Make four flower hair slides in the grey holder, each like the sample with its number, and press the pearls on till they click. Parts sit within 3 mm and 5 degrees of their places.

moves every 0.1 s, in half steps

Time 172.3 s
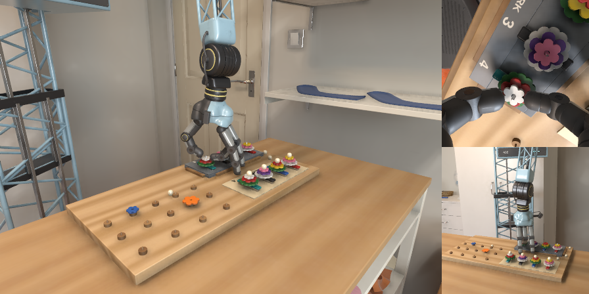C519 R492576455485599506595516474022t500475658i530601673m500521661r470601673e482397477

Ri500518488r500515490
Ri500515490r500514491
Ri500511492r500511492
Rr500508494
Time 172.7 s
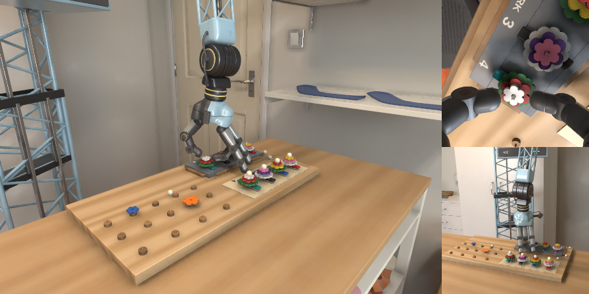C519 R492576455485599506595516474031t500471658i530621660m500526661r470620661e482397477

R500496500i500503497m500500499r500505496
R500486500
R504478506t500501500i500503497
R511472518500502498500
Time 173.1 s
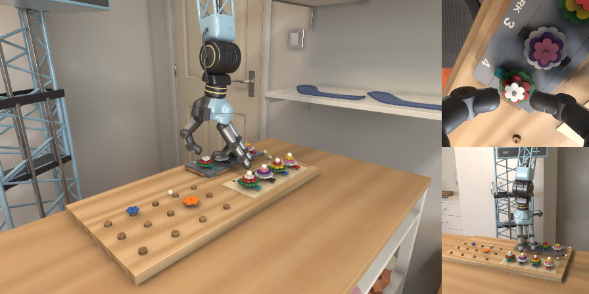C519 R492574456485599506595516474031t500471658i530621660m500526660r470625657e481395478

R521474537
R532480553498502496500
R539488568498504494500i500504496
R545494578498504494500
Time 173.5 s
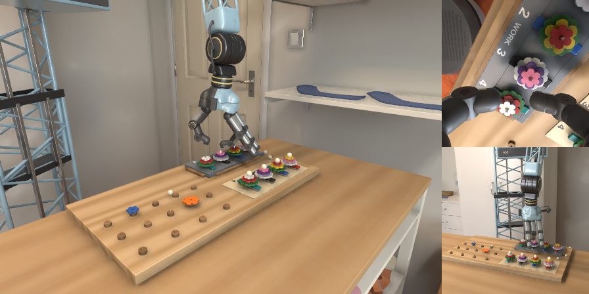C519 R499569466488599505595513472031t500472658i530622660m500526660r470625657e481390487

R547500582496504494500
R549504586496504494500
R551506588498504492500
R549510586498504492500e499516574
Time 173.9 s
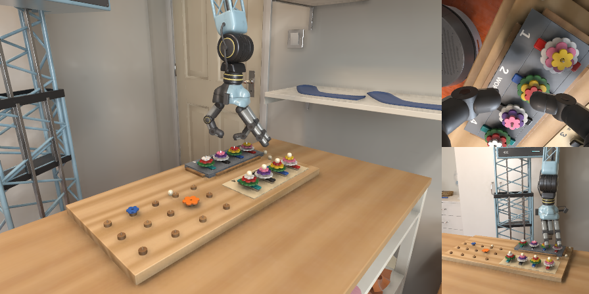C519 R510570485493600503595508469031t500472658i530622660m500526660r470625657e482392503

R547516582498504492500e497522576
R545520582498504492500
R541520572498502494500
R534520555498502494500
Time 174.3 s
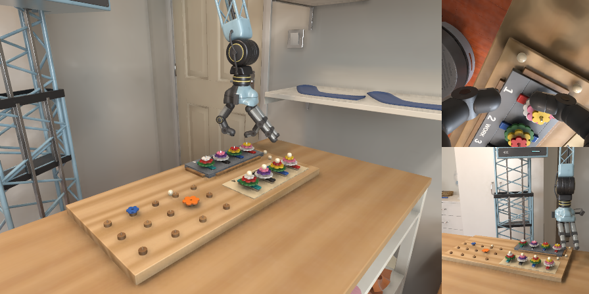C519 R519574502497600502594503466031t500472658i530622660m500526660r470625657e481398519

R523522539
R513522525
R508516512500500498500
hold
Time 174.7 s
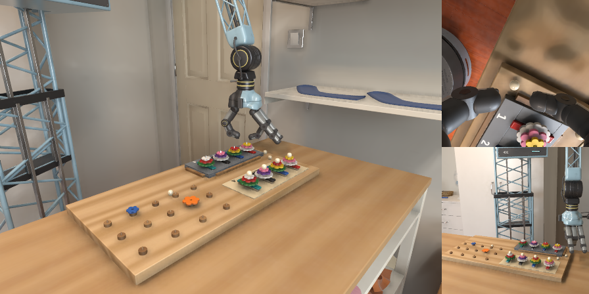C519 R523578508499600501594501465031t500472658i530622660m500526660r470625657e481403524

hold
hold
hold
R498506498t500502500i500503497m500499500
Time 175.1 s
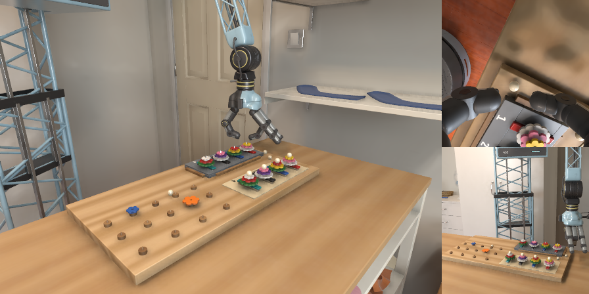C519 R523578508499600501594501465031t500472658i530622660m500526660r470625657e481403524

R498514498t500505500m500495500
R498518498500502500500
R500518500t500501499i500503497m500498499
R500518500t500502498i500500499m500496498r500496503
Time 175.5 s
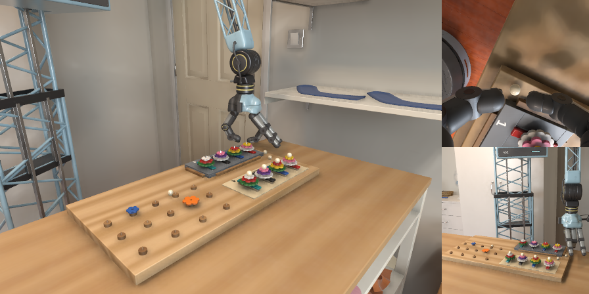C519 R523582508499600501593501464023t500476658i530621661m500522660r470625657e481406524

R500518498t500501500i500504496m500499501r500500499
R500516498t500499500i500504496m500498500r500501499
R500512500t500500501i500507494m500501501
R500506500
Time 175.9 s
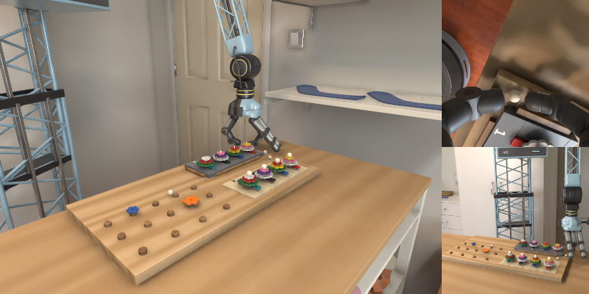C519 R523585508499600501593501464021t500476658i530619662m500520660r470625657e482409523

Rt500501500i500505496
Ri500502498
Ri500501499
Rt500502500m500499500
Rt500505500m500495500
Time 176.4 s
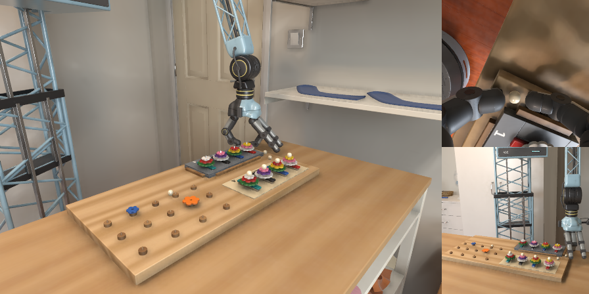C519 R523586508499600501593501464021t500477658i530624657m500521660r470624657e482410523

hold
Rt500504500m500495500
Rt500504500m500495500
Rm500495500
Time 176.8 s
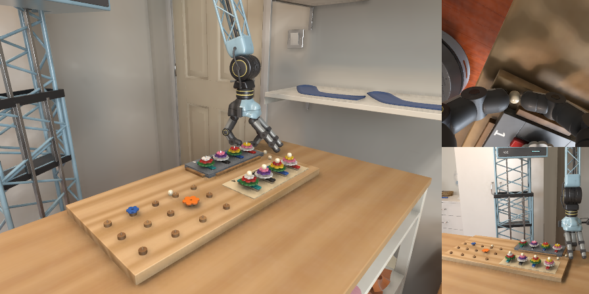C519 R523586508499600501593501464010t500482658i530625657m500515660r470624657e482410523

Rt500504500m500495500
Rt500500499m500499499
Rt500501498i500497503m500497498r500496503
Ri500493506m500496497r500493506
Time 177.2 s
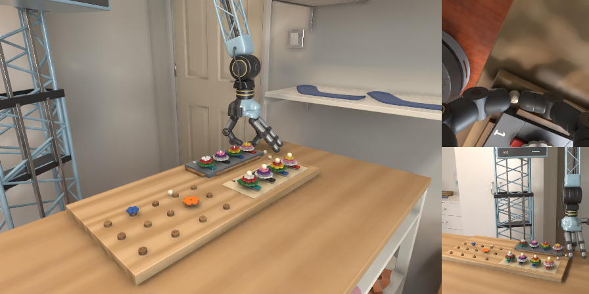C519 R523586508499600501593501464007t500483658i530624657m500513660r470623658e482409523

Rt500503498i500493506m500495498r500493506
R500492500t500503499i500492506r500492506
R500482500i500492506r500492506
R500468500i500492506r500492506
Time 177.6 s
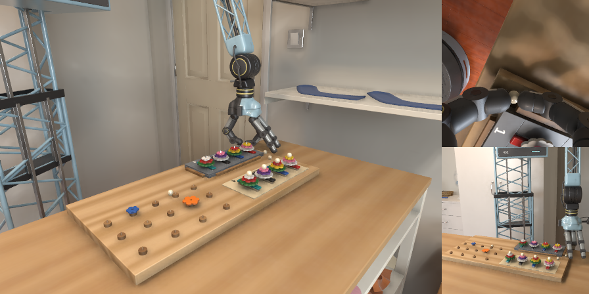C519 R523584508500600501593501464006t500483658i530615665m500512660r470614666e482408523

R498460496t500503499i500492505r500492505
R499454482500510500500r500494504
R501454466500522500500
R502462450500530502500i500495503m500495498r500496502e496472492
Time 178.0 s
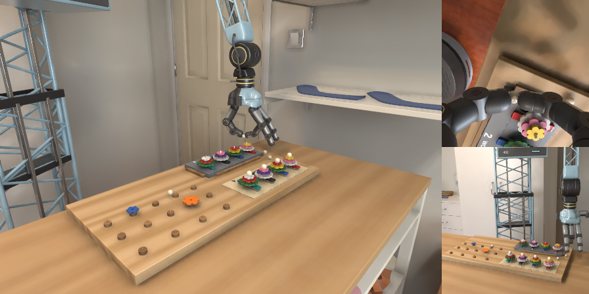C519 R523574504500600501590500457006t500483658i530607670m500512660r470606671e481399522

R504474442500534502500i500494503r500497501e500488490
R504484440500536500500
R502492442500534500500r500497501
R502500456500526500500
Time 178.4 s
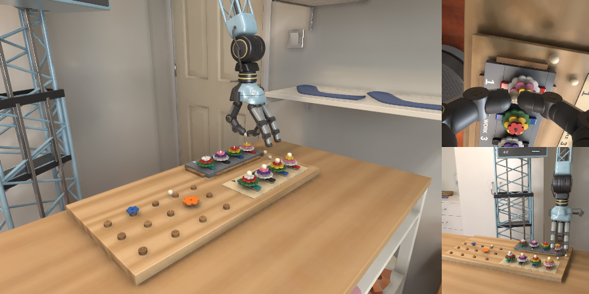C519 R524570491500600501576501435006t500483658i530601673m500512660r470602672e481397517

R501504472500518500500
R501504486
R500502496498502500500
hold
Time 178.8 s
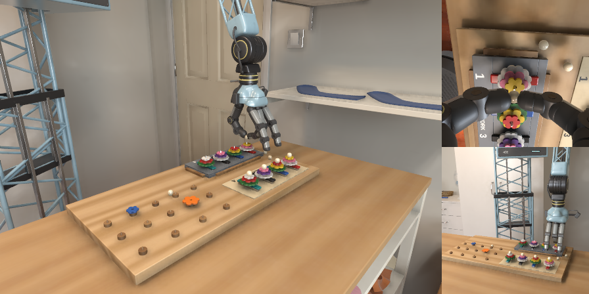C519 R524571487500600501571501429006t500483658i530600673m500512660r470601673e482398516

hold
R500504500
R500510498
R500514498
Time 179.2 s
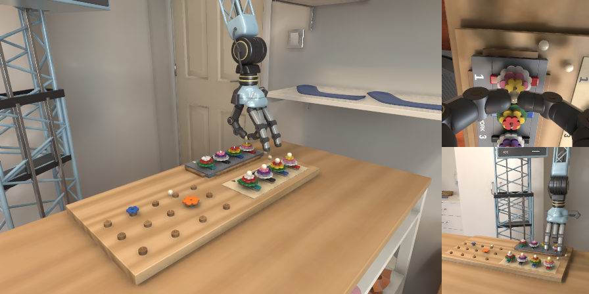C519 R524572487500600500571501429006t500483658i530600673m500512660r470601673e482399516

R500514500
R500510500
R500506500
R500502500502502500500
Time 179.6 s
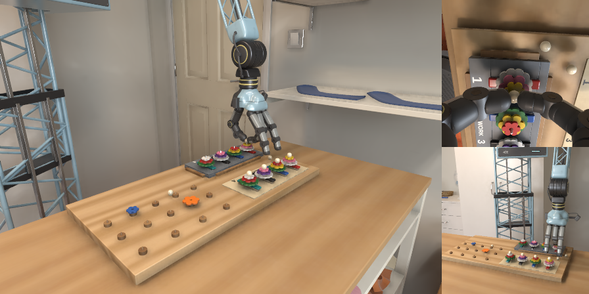C519 R524575488500600500571501429006t500483658i530600673m500512660r470601673e482401516

hold
R500500500500500500500
R500500500
Rm500496498
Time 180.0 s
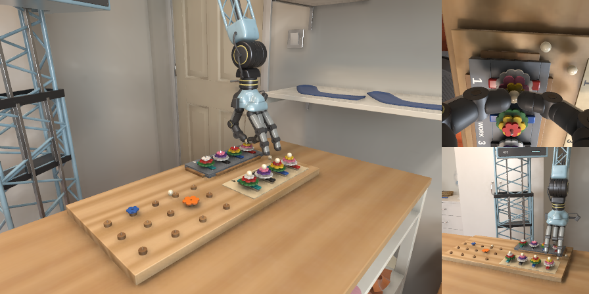C519 R524575488499600501570501429006t500483658i530600673m500512660r470601673e482402515

Rt500501500m500499500
Rt500499500m500501500
hold
Rt500499500
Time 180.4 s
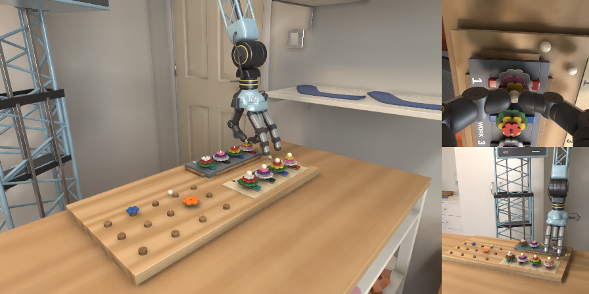C519 R524575488499600501570501429008t500482658i530600673m500513660r470601673e482402515

Rt500498500m500501500
Rt500496500m500503500
Rt500494500i500508496m500507500r500508496
Rt500496500i500515491r500516491
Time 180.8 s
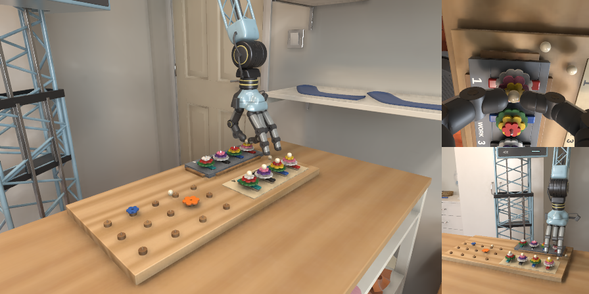C519 R524575488499600501570501429014t500479658i530602673m500516660r470602672e482402515

Ri500516489r500518488
Ri500515489r500513490
Ri500510492r500505496
R500498500i500507495r500505496
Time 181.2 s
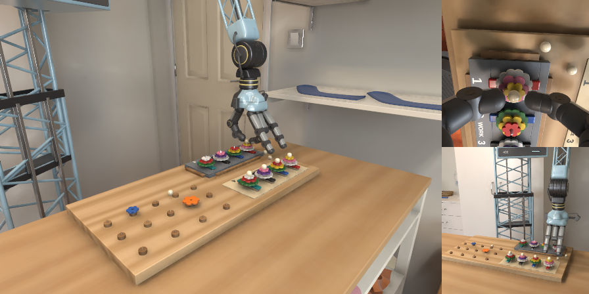C519 R524575488499600501570501429020t500477658i530621660m500521660r470617664e482402515

R500492500r500505496
R500484498r500505496
R506478492r500504496
R515480485
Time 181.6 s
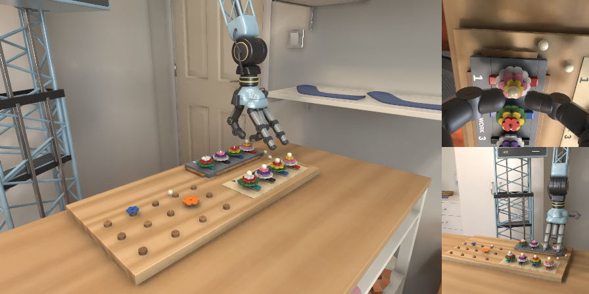C519 R525572487500600501570501429021t500476658i530624657m500521660r470622660e482399515

R517492483r500504497
R517504485r500503497
R508510490r500503497
R502510496
